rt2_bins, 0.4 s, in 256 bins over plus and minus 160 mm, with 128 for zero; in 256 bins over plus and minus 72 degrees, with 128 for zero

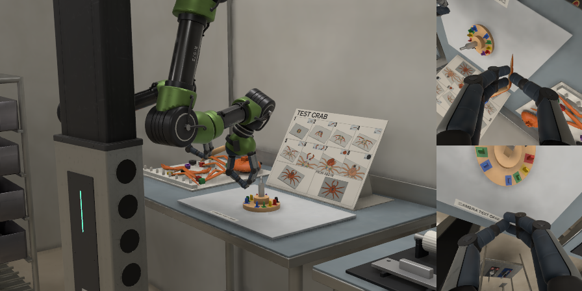R 264 -182 990, 1 -16 -99, 44 -89 15, 0, tips 0 -8 140, 12 -1 144, -12 -1 144. L 310 40 1042, 31 -39 -87, -13 89 -44, 0, tips 0 9 143, 12 -6 146, -12 -7 146. Base. Camera -1042 -1391 1436, 69 70 -18, 71 -71 -2

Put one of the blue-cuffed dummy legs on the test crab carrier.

0 128 128 128 128 128 128 255 128 125 131 128 131 130 128 131 130 127 129 145 99 151 174 255 128 128 128 128 128 128 128 128 128 128 128 128
